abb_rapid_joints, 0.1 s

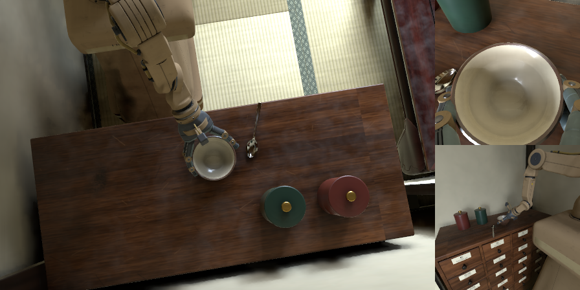R joints -22 61 112 14 -53 104, 476 174 37, 73 30 -61, 38 -92 0, 97, tips 0 -60 124, 10 54 123, -10 49 124. Torso joints 525. Camera 568 162 1118, -11 3 -99, 16 99 1
MoveAbsJ [-22.5,60.8,112.0,14.1,-52.8,103.8], vmax, fine, tool0;
g_MoveTo 96.6;
Set_thumb [0.0,-59.7,123.5];
Set_index [9.7,53.8,123.2];
Set_middle [-9.7,48.8,123.8];
Set_torso [524.8];

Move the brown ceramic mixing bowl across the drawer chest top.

MoveAbsJ [-22.5,60.7,112.1,14.0,-52.8,103.8], vmax, fine, tool0;
g_MoveTo 82.0;
Set_thumb [0.0,-55.8,125.0];
Set_index [9.7,48.1,124.7];
Set_middle [-9.7,44.3,124.3];
